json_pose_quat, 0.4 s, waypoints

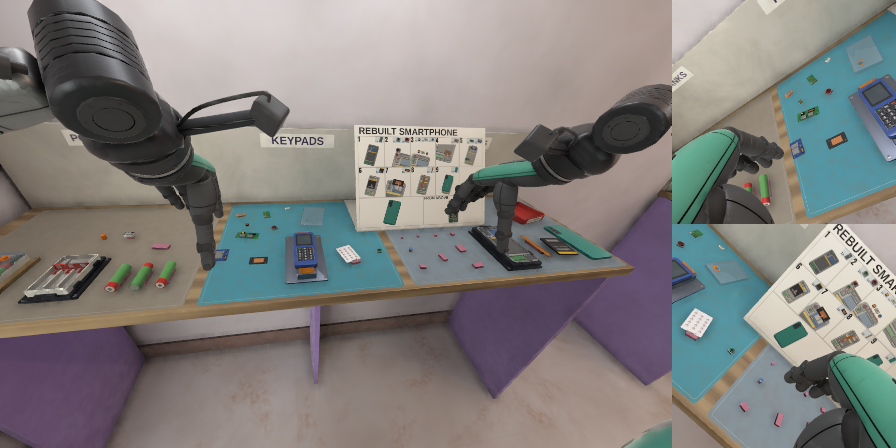R 428 -388 187, 0 0 -100, 100 0 0, 96, tips 15 -12 123, 21 106 124, 4 106 125, -13 107 122, -28 104 102. L 485 35 204, 0 0 -100, -100 0 0, 96, tips 15 12 123, 21 -106 124, 4 -106 125, -13 -107 122, -28 -104 102. Base. Camera 169 -30 414, 78 -29 -55, -32 -95 6
{"right": {"position": [0.428, -0.388, 0.187], "rotation": [0.000, 0.707, 0.707, 0.000], "gripper": 0.096, "thumb": [0.015, -0.012, 0.123], "index": [0.021, 0.106, 0.124], "middle": [0.004, 0.106, 0.125], "ring": [-0.013, 0.107, 0.122], "little": [-0.028, 0.104, 0.102]}, "left": {"position": [0.485, 0.035, 0.204], "rotation": [0.000, 0.708, -0.707, 0.000], "gripper": 0.096, "thumb": [0.015, 0.012, 0.123], "index": [0.021, -0.106, 0.124], "middle": [0.004, -0.106, 0.125], "ring": [-0.013, -0.107, 0.122], "little": [-0.028, -0.104, 0.102]}, "base": [0.000, 0.000, 0.000]}

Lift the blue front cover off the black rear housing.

{"base": [0.062, -0.030, -0.001]}
